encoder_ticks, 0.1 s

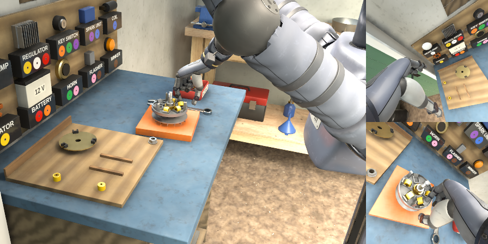R joints 122 49 -122 132 62 -73 99, 470 -188 88, 0 1 -100, 98 -20 0, 18, tips 15 23 125, 15 70 126, 6 43 74, -10 40 66, -21 39 60. L joints 125 21 -75 66 -100 104 -132, 580 119 443, 0 0 -100, -100 -9 0, 96, tips 15 12 123, 21 -106 124, 4 -106 125, -13 -107 122, -28 -104 102. Torso joints 605. Base. Camera 331 877 570, 12 -88 -46, -98 -17 6
3432,2609,663,3547,2759,1214,3172,18,15,23,125,15,70,126,6,43,74,-10,40,66,-21,39,60,3471,2282,1189,2796,915,3232,544,96,15,12,123,21,-106,124,4,-106,125,-13,-107,122,-28,-104,102,605,0,0,2048

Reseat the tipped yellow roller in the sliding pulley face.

3432,2605,666,3547,2761,1212,3175,18,15,24,125,15,70,126,6,43,74,-10,40,66,-21,40,59,3470,2282,1189,2796,915,3231,544,96,15,12,123,21,-106,124,4,-106,125,-13,-107,122,-28,-104,102,605,0,0,2048
